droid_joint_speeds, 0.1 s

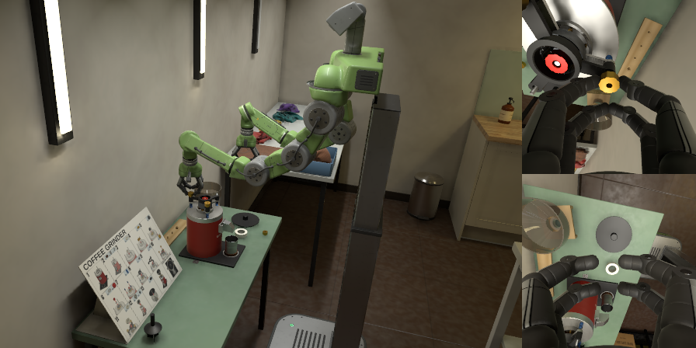R joints 10 -16 62 67 118 151 -84, 472 -266 1020, 0 0 -100, -98 -21 0, 20, tips 19 -18 131, 18 18 130, -18 18 130, -18 -18 130. L joints -9 25 19 63 152 123 -13, 613 47 995, 8 -26 -96, 96 29 0, 18, tips 19 17 146, 18 -17 147, -18 -5 142, -18 6 142. Torso joints 848. Base. Camera -53 1595 1811, 21 -89 -40, -96 -26 7

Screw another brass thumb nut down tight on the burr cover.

[0.00, -0.02, 0.09, -0.05, -0.05, 0.06, -0.05, 0.84, 0.000, 0.000, 0.000, 0.000, 0.000, 0.000, 0.000, 0.000, 0.000, 0.000, 0.000, 0.000, 0.01, 0.59, -0.17, -0.74, -0.35, 0.60, -2.58, 0.98, 0.000, 0.000, 0.000, 0.000, 0.000, 0.000, 0.000, 0.000, 0.000, 0.000, 0.000, 0.000, -0.019, 0.000, 0.000, 0.00]
